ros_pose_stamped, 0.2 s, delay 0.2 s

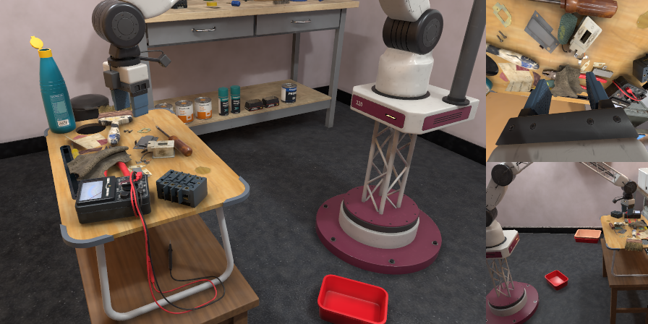R 1065 102 842, 0 0 -100, -39 92 0, 60. Camera 1232 986 1155, -41 -78 -47, -88 47 0
pose: {position: {x: 1.0651, y: 0.1020, z: 0.8422}, orientation: {x: 0.200, y: -0.980, z: 0.000, w: 0.001}}
gripper: {position: 0.0600}

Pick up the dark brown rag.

pose: {position: {x: 1.1485, y: 0.1317, z: 0.8164}, orientation: {x: 0.234, y: -0.972, z: -0.001, w: -0.002}}
